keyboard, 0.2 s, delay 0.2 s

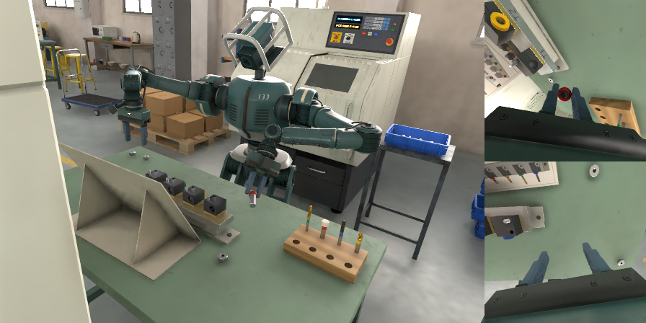R -371 449 1143, -1 100 0, -91 -1 42, 66. L 64 516 911, -29 75 -60, 91 41 7, 25. Base. Camera 631, 2 41 91, 100 -6 0

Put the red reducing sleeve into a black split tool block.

L> a21 f13 w10 k8 e12 l7 x10
